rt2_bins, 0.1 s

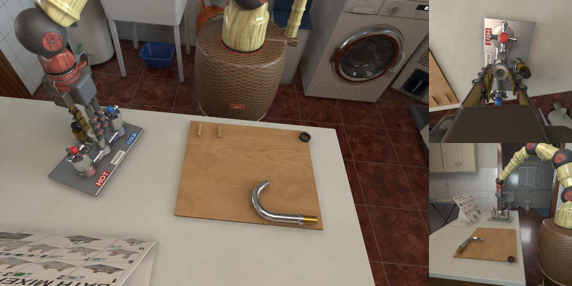R 511 -416 130, -2 1 -100, -19 -98 -1, 35. Camera 952 -96 686, -60 1 -80, -5 100 5

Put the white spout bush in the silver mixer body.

0 128 128 125 128 128 128 204
